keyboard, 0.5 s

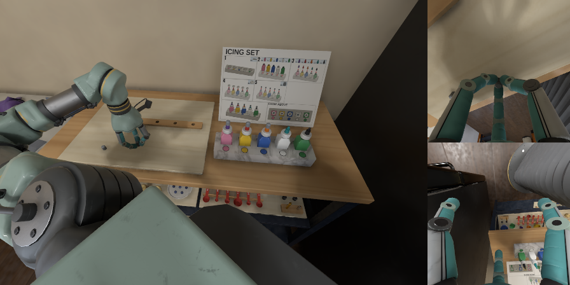R 397 277 -8, 0 100 0, -76 0 65, 142, tips 0 -82 147, 71 41 147, -71 41 147. L -273 471 413, 0 100 0, 99 0 -10, 8, tips 0 11 146, 10 -5 146, -12 -7 146. Base. Head 41 49. Camera 1399, 0 75 66, 100 0 0

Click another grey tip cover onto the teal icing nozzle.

L> d117 r30 s9 x8 middle 0 1 -1
